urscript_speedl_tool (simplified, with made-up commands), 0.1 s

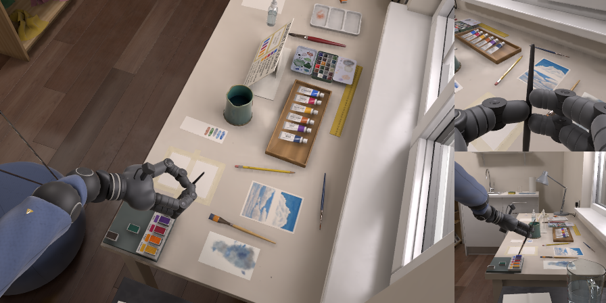R -53 939 463, 83 49 25, 28 1 -96, 0, tips 0 -13 159, 15 8 161, -15 9 161. Base. Camera 1823, 3 85 52, 100 -4 0

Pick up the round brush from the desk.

speedl(in_tool([0.018, 0.025, 0.034, 0.00, 0.00, 0.00]), a=5)
rq_move(255)
set_thumb([0.000, 0.000, 0.000])
set_index([0.000, 0.000, 0.000])
set_middle([0.000, 0.000, 0.000])
set_base([0.000, 0.000, 0.00])
